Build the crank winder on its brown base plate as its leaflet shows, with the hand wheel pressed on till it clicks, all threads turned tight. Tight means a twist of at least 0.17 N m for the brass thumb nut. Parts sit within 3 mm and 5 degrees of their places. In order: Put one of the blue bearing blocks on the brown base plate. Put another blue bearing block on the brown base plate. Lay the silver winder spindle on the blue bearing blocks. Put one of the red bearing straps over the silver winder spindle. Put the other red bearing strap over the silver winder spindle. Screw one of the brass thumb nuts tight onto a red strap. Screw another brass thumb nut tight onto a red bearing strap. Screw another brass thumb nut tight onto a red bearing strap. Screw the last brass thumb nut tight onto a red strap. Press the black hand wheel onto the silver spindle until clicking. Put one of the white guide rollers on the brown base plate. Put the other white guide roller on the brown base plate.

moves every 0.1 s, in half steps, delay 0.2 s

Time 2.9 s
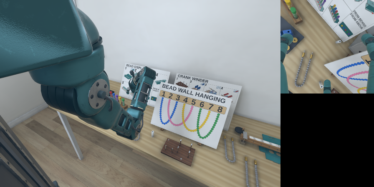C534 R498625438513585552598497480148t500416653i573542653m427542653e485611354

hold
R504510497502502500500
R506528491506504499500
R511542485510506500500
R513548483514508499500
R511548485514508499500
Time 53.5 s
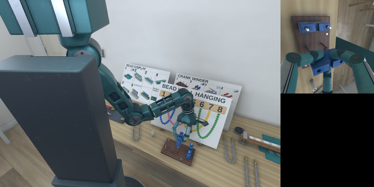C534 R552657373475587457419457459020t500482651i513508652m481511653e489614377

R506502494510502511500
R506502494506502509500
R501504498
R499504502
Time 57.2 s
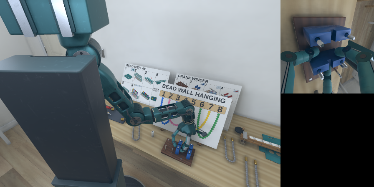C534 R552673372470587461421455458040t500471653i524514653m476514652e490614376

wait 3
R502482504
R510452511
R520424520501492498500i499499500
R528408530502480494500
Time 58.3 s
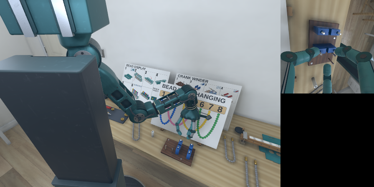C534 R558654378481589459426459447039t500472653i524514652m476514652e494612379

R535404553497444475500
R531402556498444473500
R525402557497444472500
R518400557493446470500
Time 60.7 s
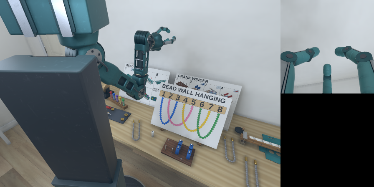C534 R540545468576489564528417452039t500472653i523514652m476514652e492601411

R418510580474460459500
R417522577471460460500
R418536576470460462500
R418548571469462463500
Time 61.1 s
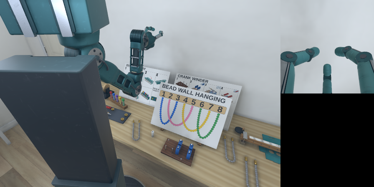C534 R525544484553483583515405472039t500472653i523514652m476514652e486601417

R420560565469462466500
R422566559468462468500
R422570552470462469500
R420574543470460469500
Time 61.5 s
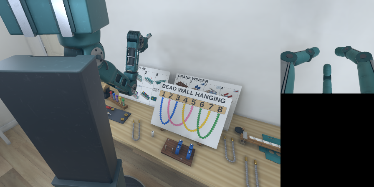C534 R505556501520495598490401497039t500472653i523514652m476514652e480601420

R415576536471458467500
R413576527473458468500
R413578517475458469500
R414580509475456469500
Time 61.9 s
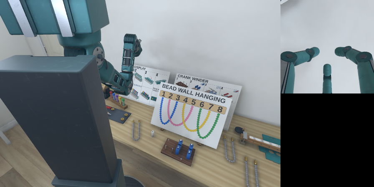C534 R487572510492515599466407511039t500472653i523514652m476514652e473602422

R413582501476454468500
R414580493477452469500
R417580485479452470500
R418580476479450470500
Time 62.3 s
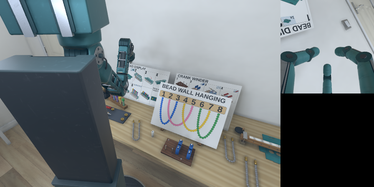C534 R468590512467537587442419512039t500472653i523514652m476514652e466604422

R423582467479448470500
R426580460481446471500
R432578454483446470500
R438574448483446470500
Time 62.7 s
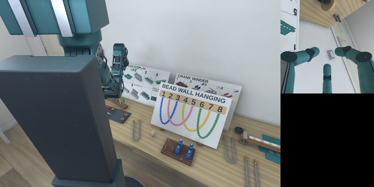C534 R452605507451555568426433501039t500472653i523514652m476514652e460606420

R446572444485446471500
R450570441485446471500
R464556453488458478500
R482526476493478488500
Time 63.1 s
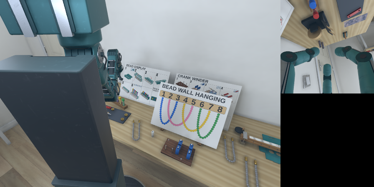C534 R439621496443573539418449476039t500472653i523514652m476514652e454610416

hold
hold
hold
hold
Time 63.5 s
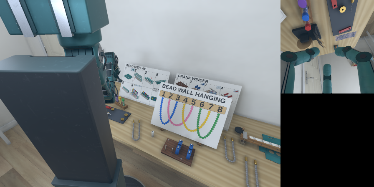C534 R434629489446581523418455463039t500472653i523514652m476514652e451611414

R487526472495478490500
R474552448488456478500
R473564435486446474500
R478560434486444474500
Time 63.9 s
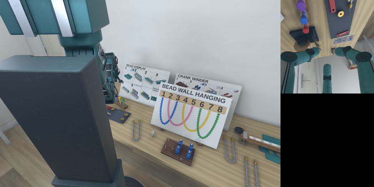C534 R432633485448584515421458456039t500472653i523514652m476514652e451611413

R486556434485444476500
R491552437485444476500
R497550441485448476500
R500550448485452479500
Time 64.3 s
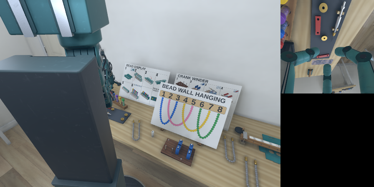C534 R428645471463592487437465431039t500472653i523514652m476514652e447614408

R502546463491464485500
R502540478495478492500
R502530489498492496500
R502522497
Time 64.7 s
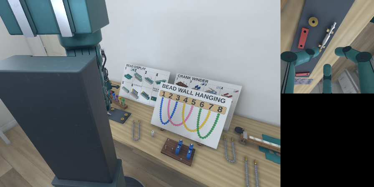C534 R429655461483594471456466417039t500472653i523514652m476514652e445616403

R500512500
hold
hold
R500500500
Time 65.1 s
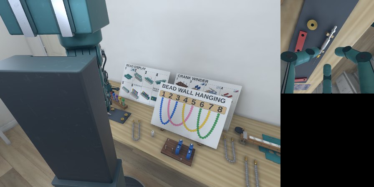C534 R429659460484594469457466417039t500472653i523514652m476514652e445617401

R500504500
R497516493500498500500
R494532487
R492544483
R490548482500498500500
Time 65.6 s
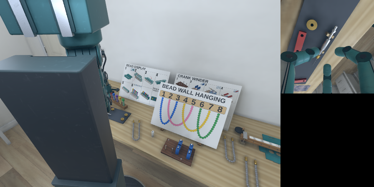C534 R429662459485594469458466416039t500472653i523514652m476514652e445617400

R490546482
R493544486
R496534488
R498522492
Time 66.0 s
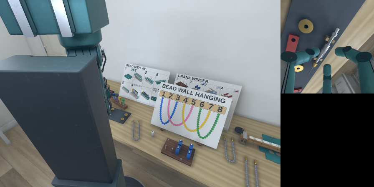C534 R427671455485594469458466416039t500472653i523514652m476514652e445619396

R498512496
hold
hold
R498502499500500500500t500502500i498499500m502499500
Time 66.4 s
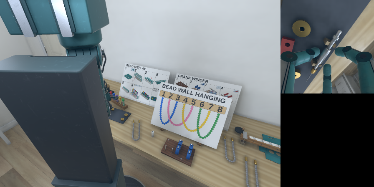C534 R426675454485594469458466416038t500474652i523514652m476514652e445620393

Rt500504500i496498500m504498500
Ri496497500
Rt500504500i496497500m504498500
R501500498t500499500i496497500m504498500
Ri496497500m504498500
